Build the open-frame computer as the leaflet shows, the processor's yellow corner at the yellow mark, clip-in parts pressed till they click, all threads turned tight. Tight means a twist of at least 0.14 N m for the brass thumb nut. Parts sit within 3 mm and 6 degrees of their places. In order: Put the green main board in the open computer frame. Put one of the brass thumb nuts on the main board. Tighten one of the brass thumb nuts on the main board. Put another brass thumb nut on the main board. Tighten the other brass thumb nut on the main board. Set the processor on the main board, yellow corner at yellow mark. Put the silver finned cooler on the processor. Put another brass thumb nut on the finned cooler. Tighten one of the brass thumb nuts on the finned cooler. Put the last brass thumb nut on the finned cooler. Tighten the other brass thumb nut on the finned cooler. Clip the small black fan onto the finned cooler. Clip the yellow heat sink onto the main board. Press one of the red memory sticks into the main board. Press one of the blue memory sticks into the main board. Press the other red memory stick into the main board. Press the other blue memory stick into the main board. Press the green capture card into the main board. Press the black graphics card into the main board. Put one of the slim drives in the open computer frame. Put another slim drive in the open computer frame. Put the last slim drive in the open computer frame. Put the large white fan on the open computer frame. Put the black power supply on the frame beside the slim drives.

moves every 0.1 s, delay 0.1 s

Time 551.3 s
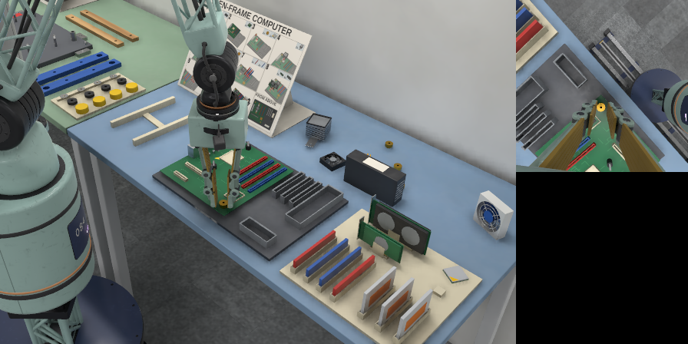C539 R481731517501600500400501508027e440535521

R506500496
R507501506
R504500513
R504500518
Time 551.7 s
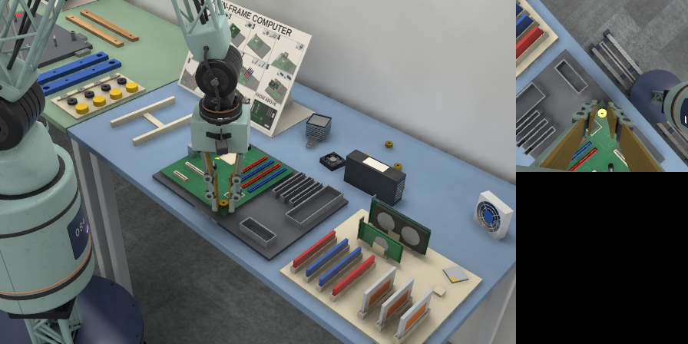C539 R482731515500600500400500509027e441536520

R503500518
R499500512
R494500504
R493500494
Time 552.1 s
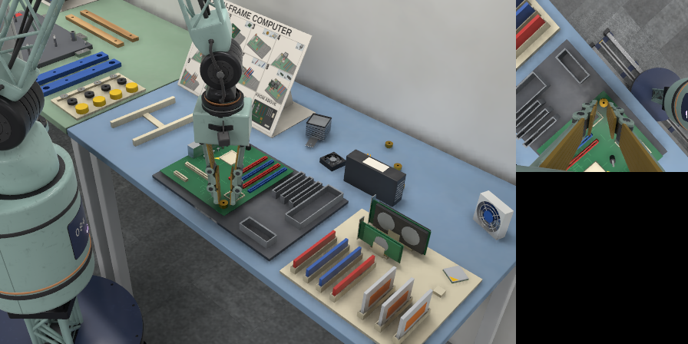C539 R482731521499600499400500509026e441536524

R496500487
R496500482
R497500482
R502500488
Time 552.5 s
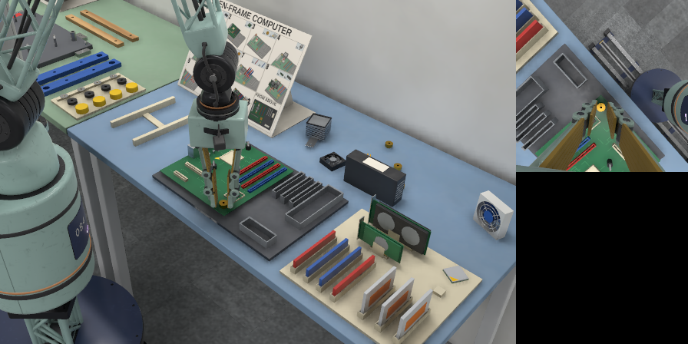C539 R481731517501600500400501508027e440535521

R506500496
R507501506
R504501513
R504500518
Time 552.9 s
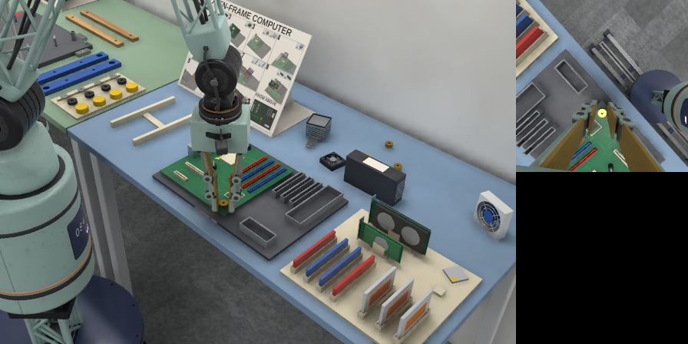C539 R482731515500600500400500508026e441536520

R503500519
R498500513
R494500505
R493500495
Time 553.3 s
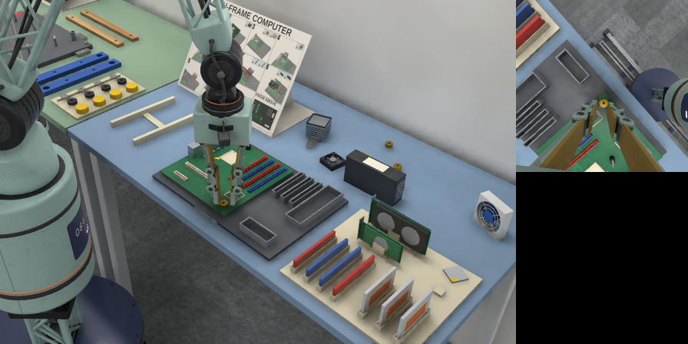C539 R482731521499600498400499508026e441536524

R496500487
R496500482
R497500481
R502501487
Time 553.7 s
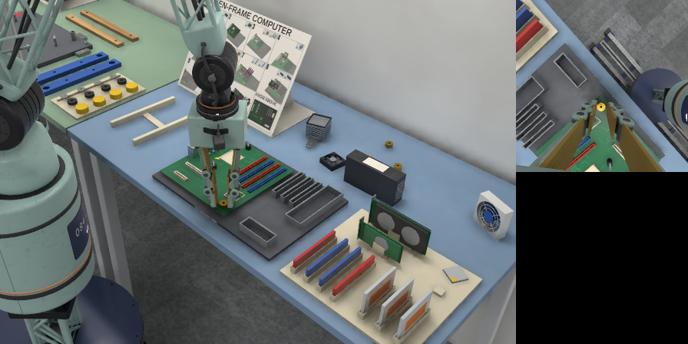C539 R480731517501600500400501508027e440535521

R506501495
R507500506
R504500513
R504500518
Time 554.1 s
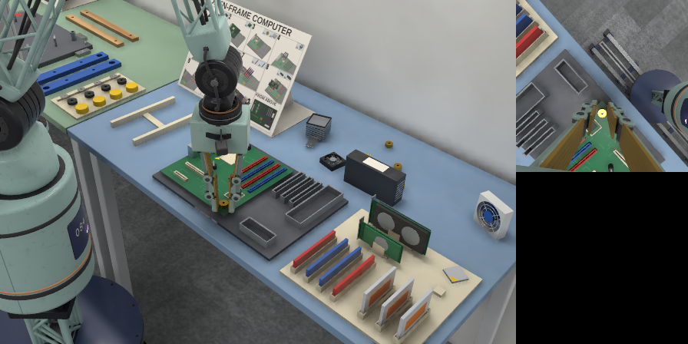C539 R482731515500600500400500509027e441536520

R504500517
R501502505
R498505494
R497504490
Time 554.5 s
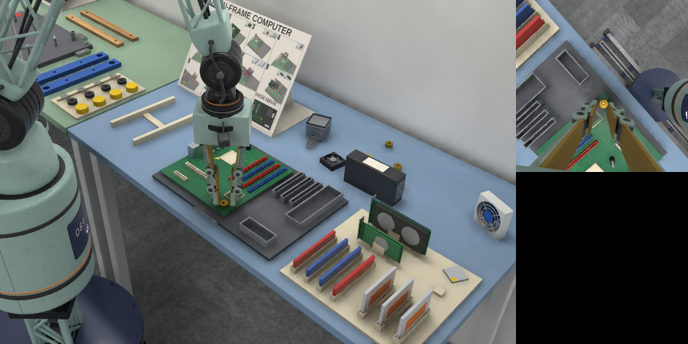C539 R482732520500600499400500508026e442536524

hold
hold
hold
R500500500500501500474
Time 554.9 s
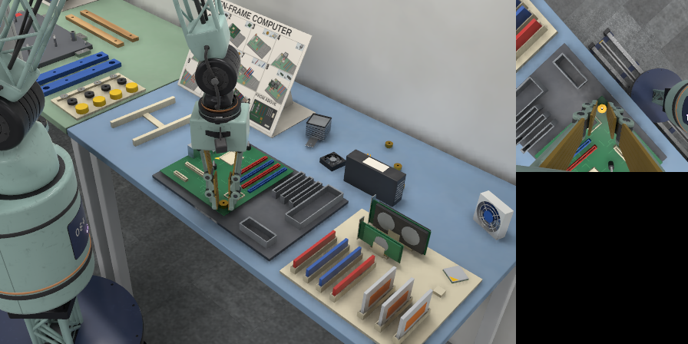C539 R481733518500600500400500509026e442537521

R500500500500505500500
R500500500500519500500
R500500500500533500500
R500500500500541500500
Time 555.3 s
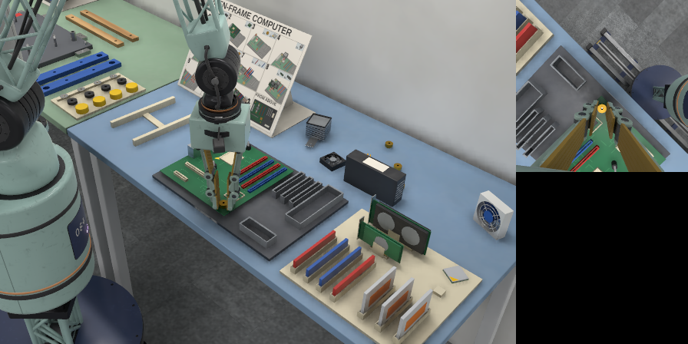C539 R481733518500600500402500520021e442537521

R500500500500543500500
R500500500500543500500
R500500500500543500500
R500500500500544500500
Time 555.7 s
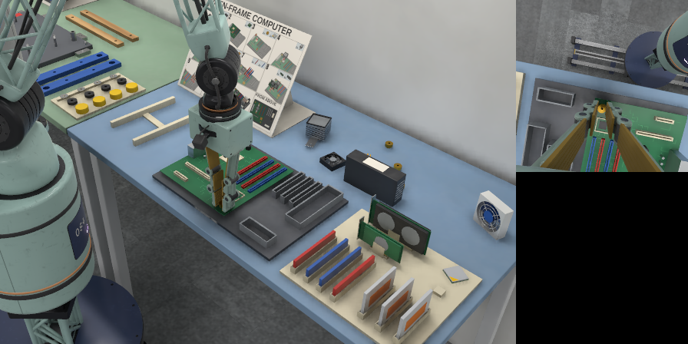C539 R481733518500600500430500572020e442537521

R500500500500544500500
R500500500500543500500
R500500500500543500500
R500500500500538500500
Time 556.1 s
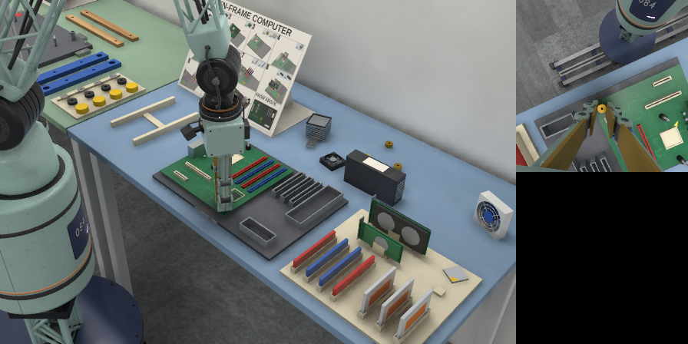C539 R481733518500600500486500599020e442537521

R500500500500523500500
hold
hold
R500500500500505500500
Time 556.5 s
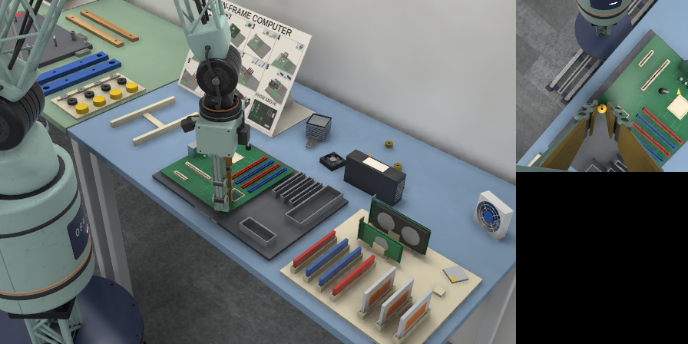C539 R481733518500600500520500598021e442537521

R500500500500510500500
R500500500500513500500
R500500500500513500500
R500500500500513500500
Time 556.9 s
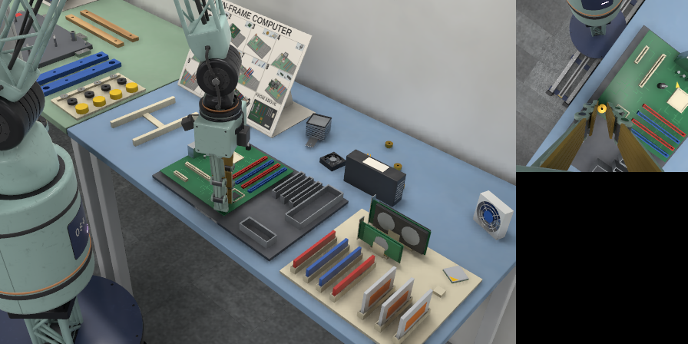C539 R481733518500600500531500595021e442537521

R500500500500512500500
R500500500500507500500
hold
hold
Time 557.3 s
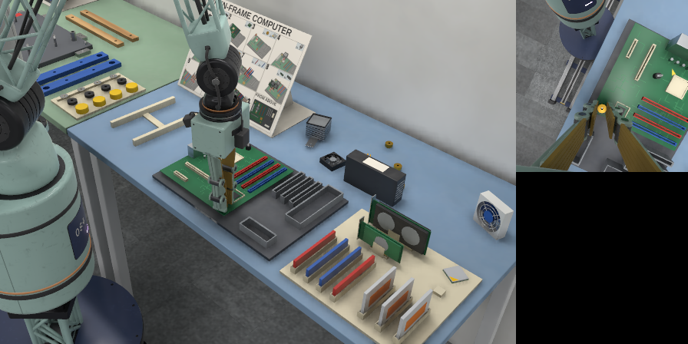C539 R481733518500600500545500589021e442537521

R500500500500500500510
R500500500500500500507
hold
hold
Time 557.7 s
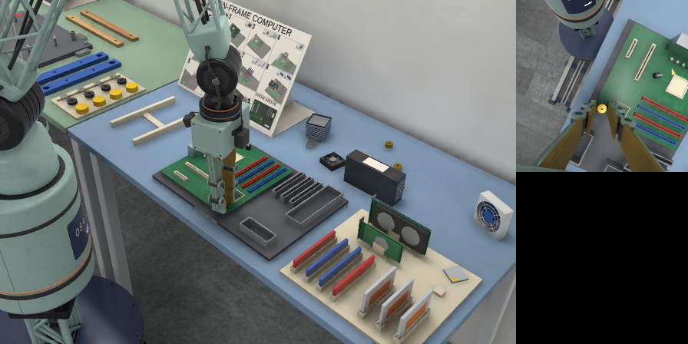C539 R481733518500600500545500589031e442537521

hold
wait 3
R500496500
R500491500
R502484501
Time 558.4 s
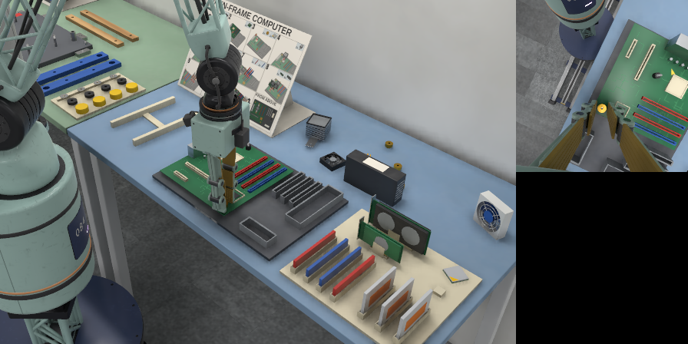C539 R481732518500600500545500589028e442536521

R506479502
R515478505
R525481510500500500508
R538487515
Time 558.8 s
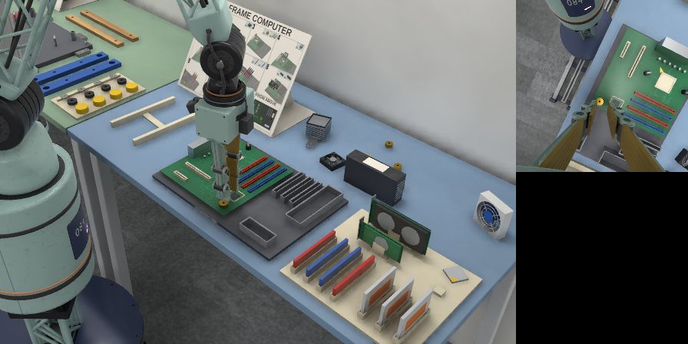C539 R485723519500600500545500589028e435532523

R548492518
R554496520
R555496521
R555496522
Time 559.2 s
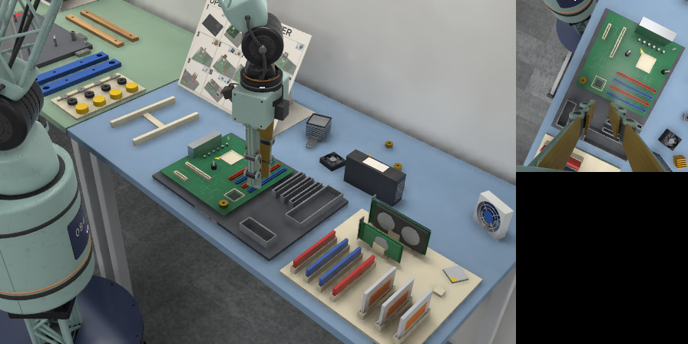C539 R505720527499600499545501589036e440535527

R556496521
R555497521501501498500
R555497521
R555497522
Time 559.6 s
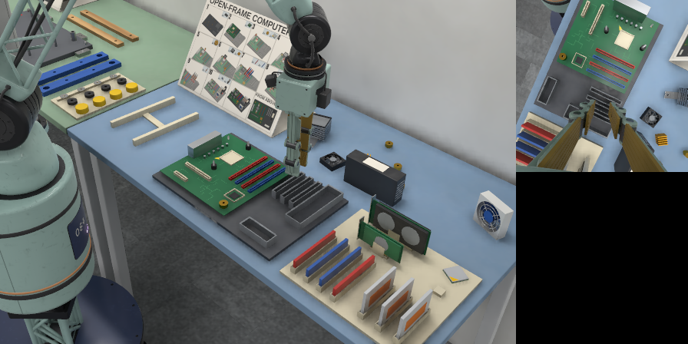C539 R528718536498600499546502589036e452542532

R556496521
R556496521
R556497521
R555498521
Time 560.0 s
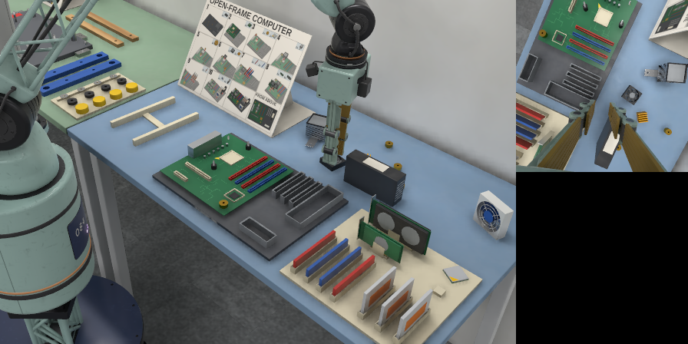C539 R551716545498600499546502589036e463551537

R555498521
R554500521
R553505521
R550515519
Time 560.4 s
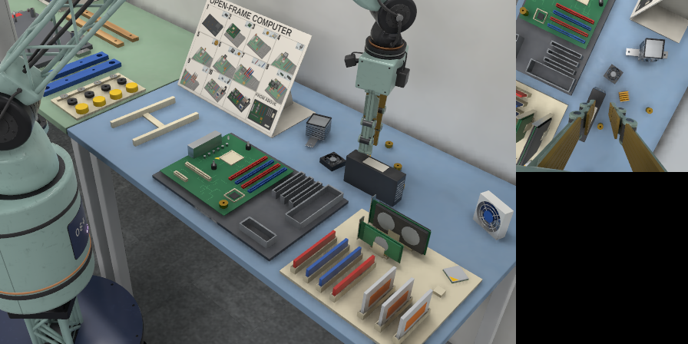C539 R573715553498600499546502589036e476562542

R546524517
R539531514
R530532512
R521525508
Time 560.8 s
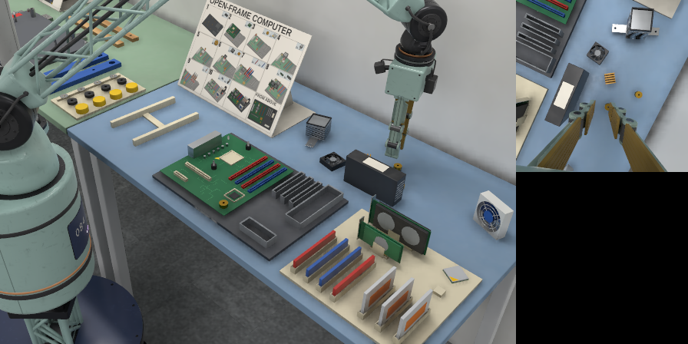C539 R590724560497600499546502589036e490579546

R513516505
R506507502
hold
hold
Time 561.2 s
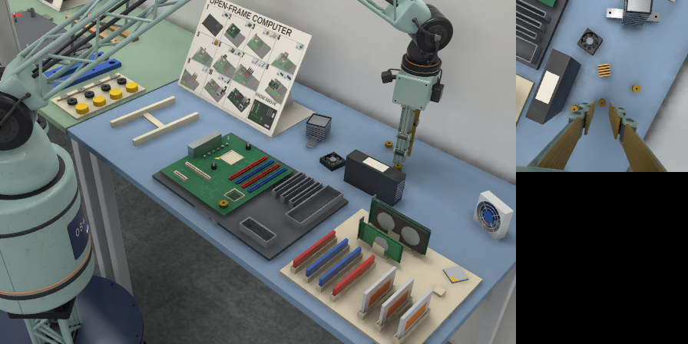C539 R595730562499600500546501589036e495586548

hold
hold
hold
hold
R500502500
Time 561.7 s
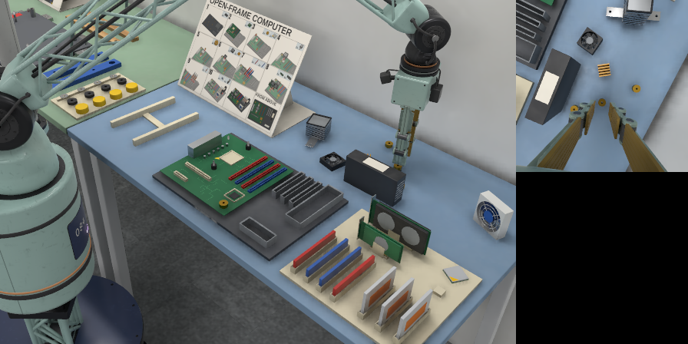C539 R595730562500600500546500589036e495586548

R501505499
R501510499
R501513499
R500514500
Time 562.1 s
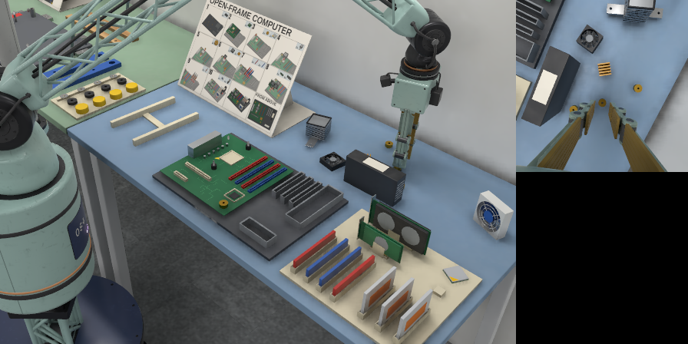C539 R596733562500600500546500589036e495587548

R500512500
R500508500
R500504500
hold
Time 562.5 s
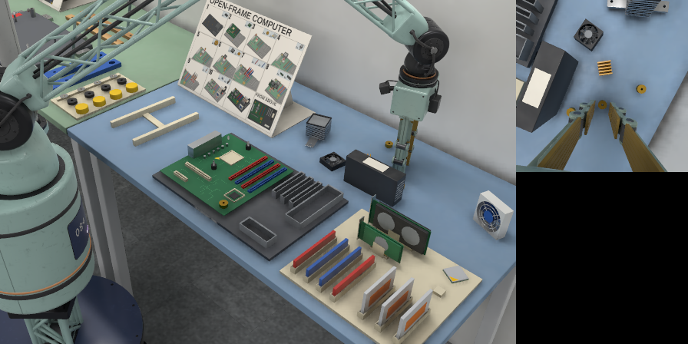C539 R596737562500600500546500589036e497589548

R500501500500501500464
hold
R500500500500500500500
hold
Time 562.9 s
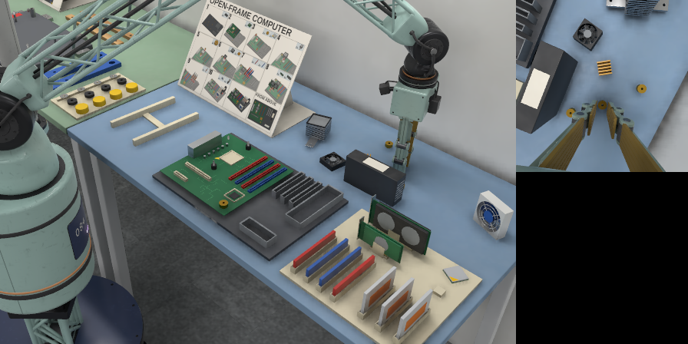C539 R596738562500600500547500588021e497589548

hold
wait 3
R500497500
R500492500
R497485500500499500500
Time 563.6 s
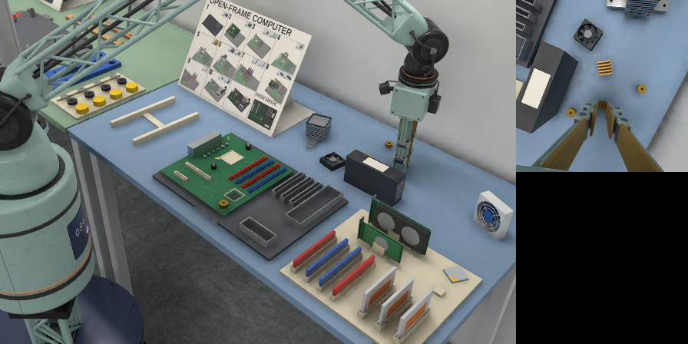C539 R596737562500600500547500588020e497589548

R493480502500496500500
R484477505500491500500
R473479508500485501500
R460485511500479501500
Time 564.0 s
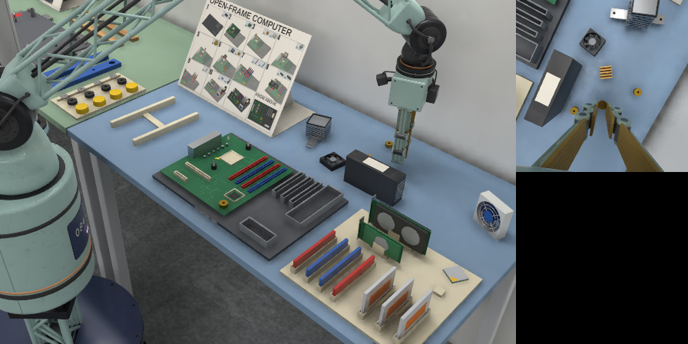C539 R592730563501600500541500591020e493583548

R451489514500474501500
R446493516499472501500
R446494516499471502500
R446497516500471503500
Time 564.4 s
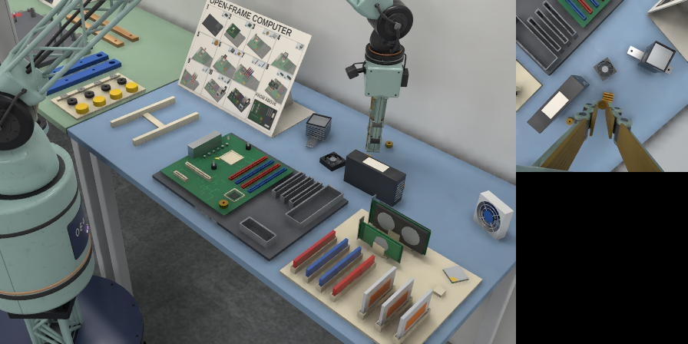C539 R574725568502600500507500600020e480568551

R446498516500470503500
R446499516500470503500
R446499515500471503500
R445499515500471503500
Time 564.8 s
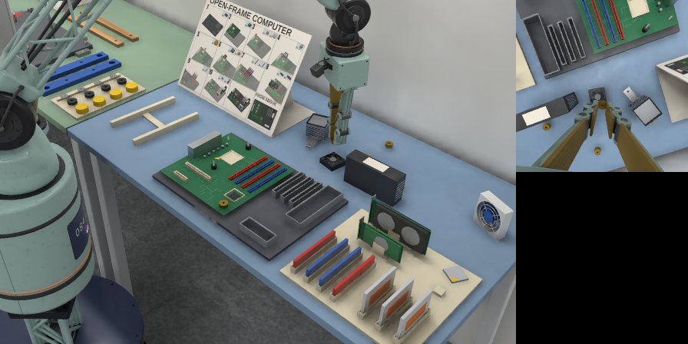C539 R551724575502600500464501593020e467557554

R445499516500471502500
R446498516500470502500
R446498516500470503500
R446499516500471503500
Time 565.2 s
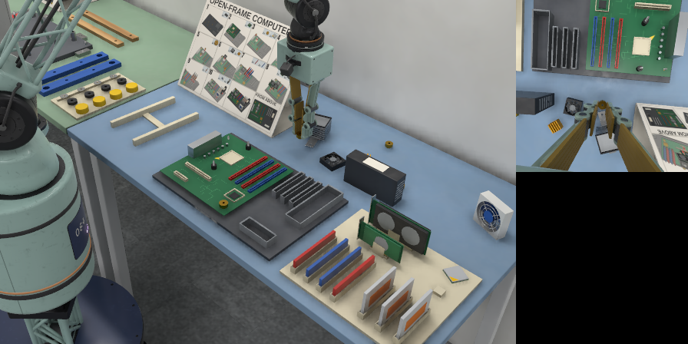C539 R528724581502600500429502570020e455548558

R445499516500471502500
R445499516500470502500
R446499516500470502500
R448500516500472503500
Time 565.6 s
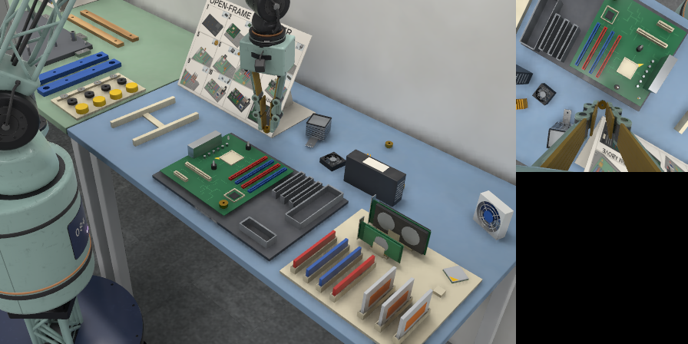C539 R506723588502600500406502534020e443541562

R450501514500474503500
R460505512500478503500
R470508509501484502500
R484509505501491503500
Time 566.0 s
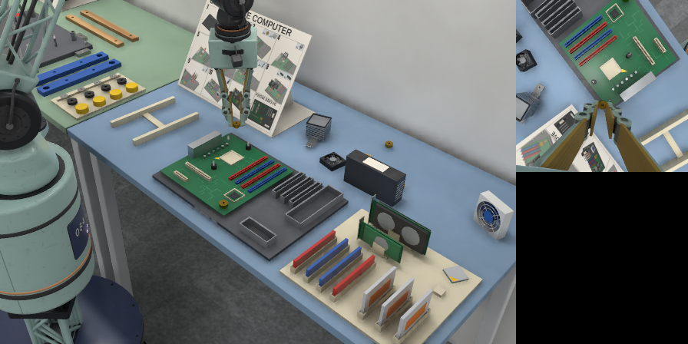C539 R485724593502600499400502497020e433536566

R493507502501496502500
R499505501
hold
hold
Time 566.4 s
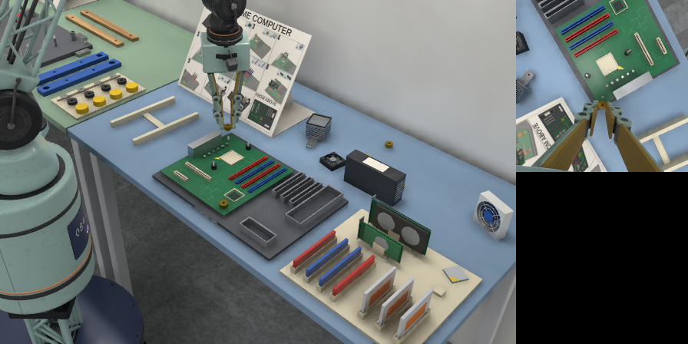C539 R481727595500600500401500488020e433537568

hold
hold
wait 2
R500501497
R501503494
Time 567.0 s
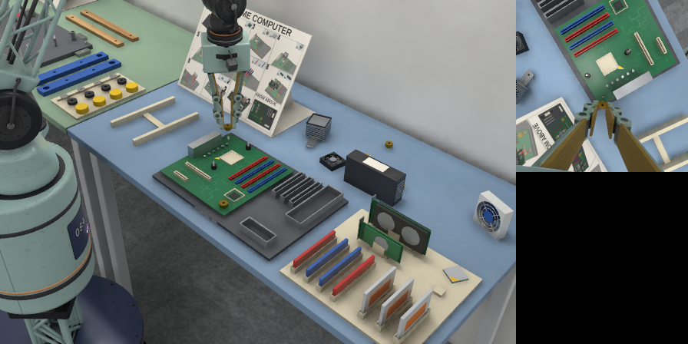C539 R481727594500600500401500488020e433537568

R501505493
R501506493499500500500
R501506495
R501506498
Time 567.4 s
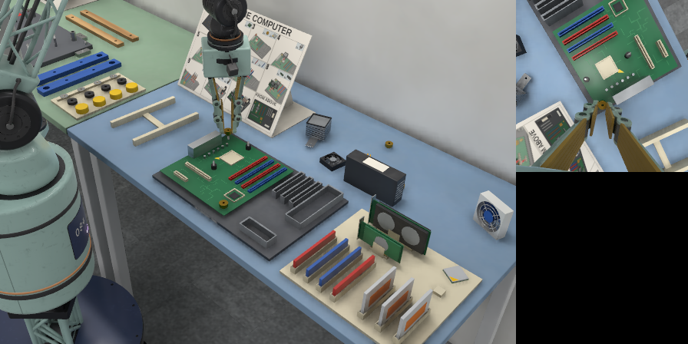C539 R481729592500600500401500488020e435538568

R500505500
R500503501
R500501500
hold
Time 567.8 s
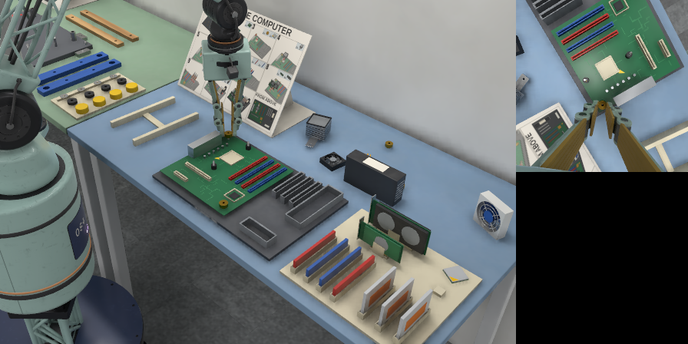C539 R481731592500600499401500488020e437539569

hold
R500502500
R500503500500503500500
R501503500500517500500
R502502500500533500500
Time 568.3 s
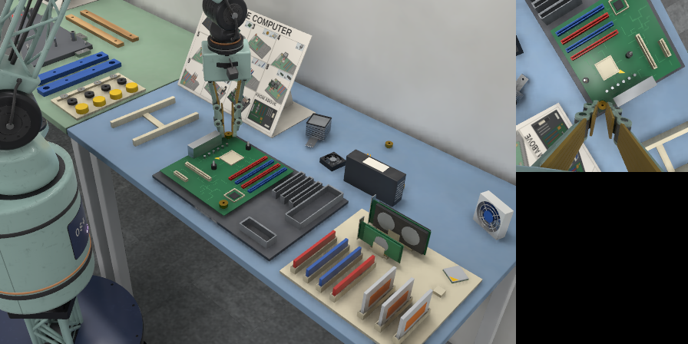C539 R481731592500600499401500489020e437540569

R503502499500542500500
R503502499500543500500
R502502499500544499500
R502502499499541499500
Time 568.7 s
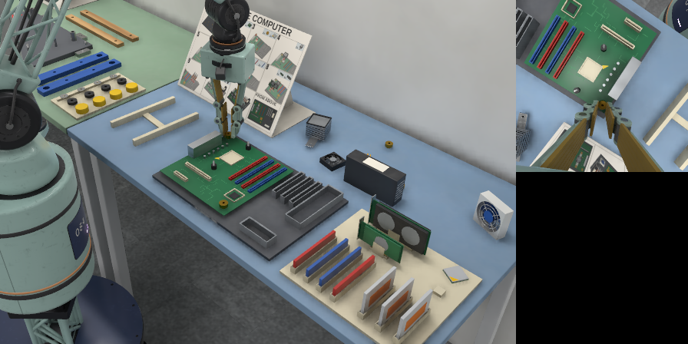C539 R482731592499600500409500542020e438540568

R501502499500526499500
R500502500500510500500
R500502500
hold
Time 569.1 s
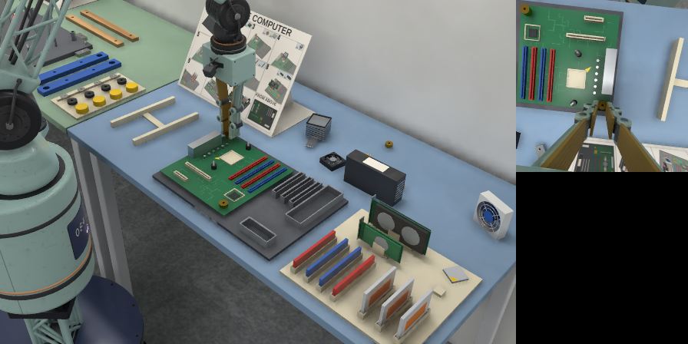C539 R483731591500600500432500573020e438540568

R500502500500500500510
R500502500500500500506
hold
hold
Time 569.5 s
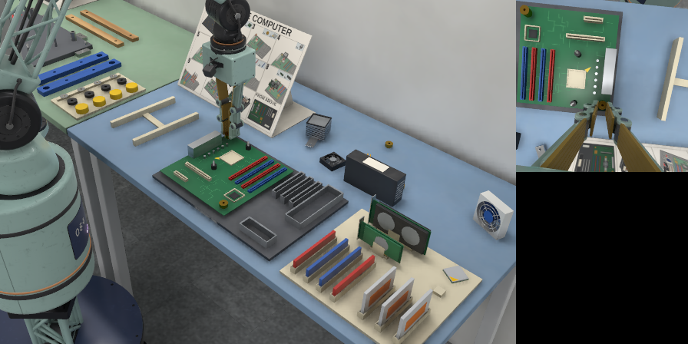C539 R483731591500600499432501573023e438540568

R500499501
R503497503
R505496505
R503497506
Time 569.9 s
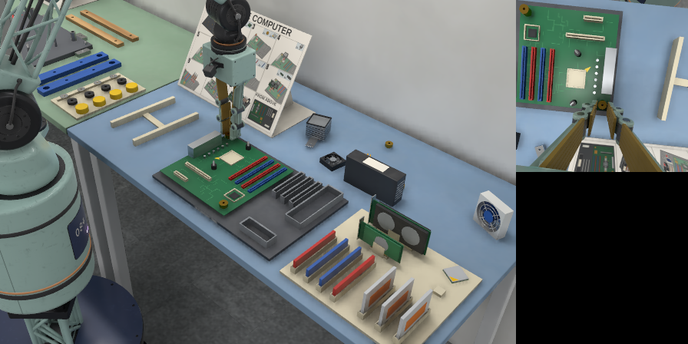C539 R483731592500600499432500573026e439540569

R498499504
R493500498
R489501492
R485501489
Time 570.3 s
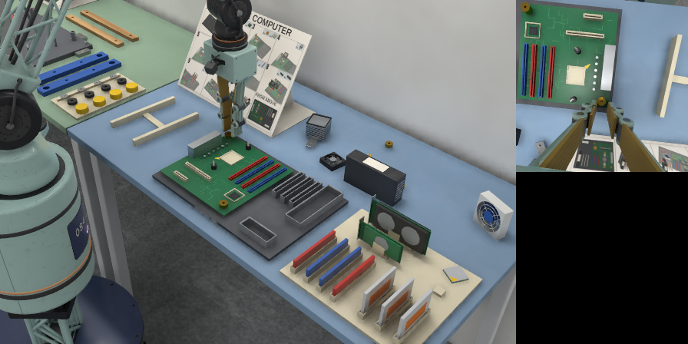C539 R484731593500600499432501573027e438540569

R486500489
R493500489
R501500492
R509500500
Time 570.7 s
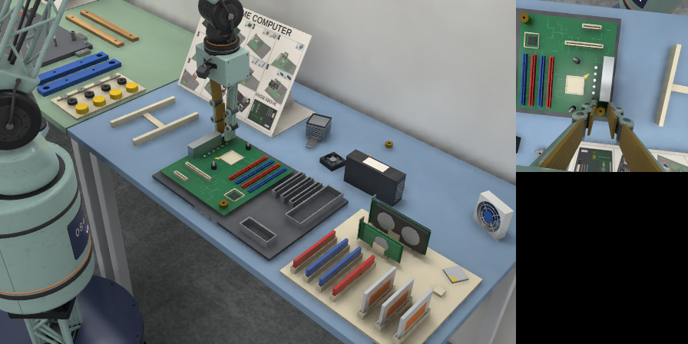C539 R479731588500600499432501573026e436538567

R512500507
R514500510
R513500511
R506500510
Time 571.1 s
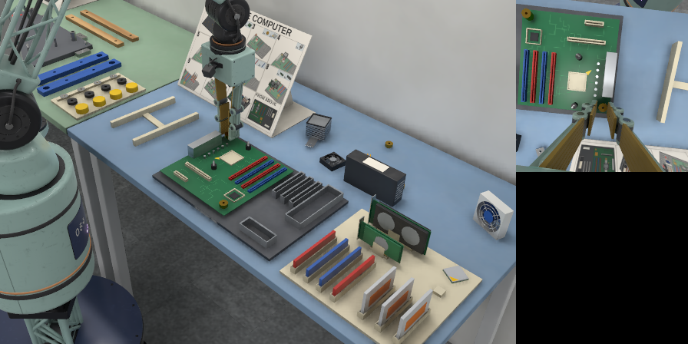C539 R483731590499600499432500573026e438540567

R498500508
R491500500
R489500493
R486501489
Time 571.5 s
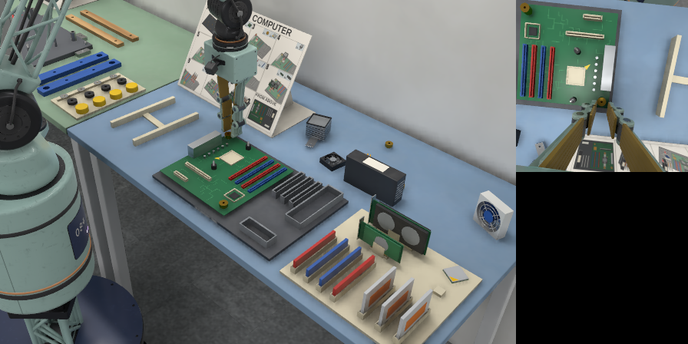C539 R483731593500600499432501573026e438540569

R487501489
R493500490
R502500492
R509500499
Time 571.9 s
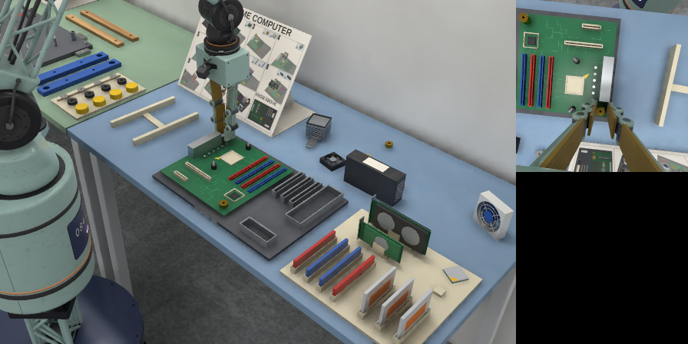C539 R479731588500600499432501573026e436538567

R512500506
R514500511
R513500511
R507500510
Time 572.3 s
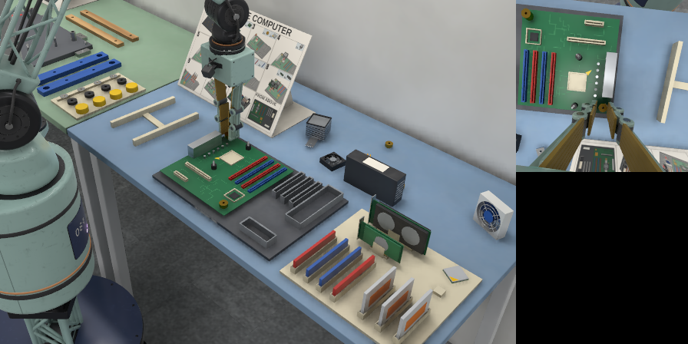C539 R483731590499600499432500573026e438540567

R498500508
R491500501
R488500493
R486500489
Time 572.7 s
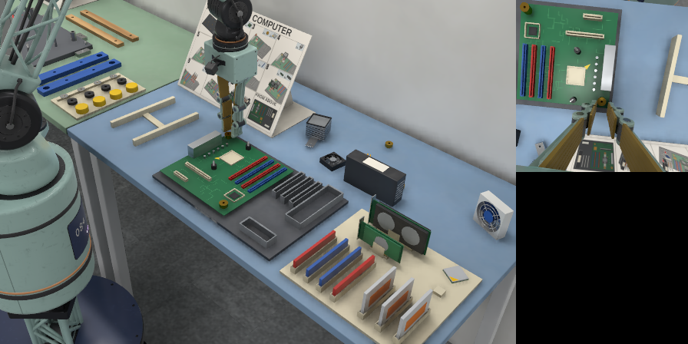C539 R484731593500600499432501573027e438540569

R486500489
R494500490
R501500492
R509500499
